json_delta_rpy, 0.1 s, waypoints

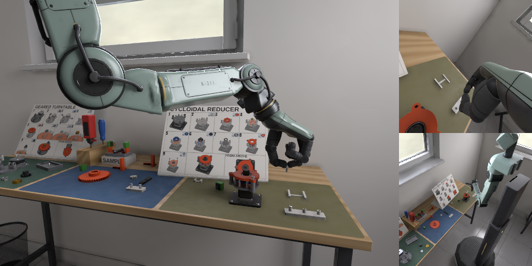R 496 -346 895, 1 0 -100, 46 -89 0, 0, tips 22 44 129, 25 66 131, 8 53 78, -13 50 70. Base. Camera -147 -389 1096, 89 42 -17, 43 -90 -1

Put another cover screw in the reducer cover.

{"arm": {"position": {"x": 36.7, "y": 82.5, "z": 2.4}, "rotation": {"roll": 0.3, "pitch": 0.6, "yaw": -10.7}, "thumb": {"thumb_x": 0.5, "thumb_y": 4.0, "thumb_z": -1.9}, "index": {"index_x": 0.6, "index_y": -3.3, "index_z": -1.6}, "middle": {"middle_x": 0.0, "middle_y": 0.1, "middle_z": 0.0}, "ring": {"ring_x": 0.1, "ring_y": -0.8, "ring_z": 0.9}}, "base": {"forward": -0.6, "left": 0.0, "turn_left": 0.0}}
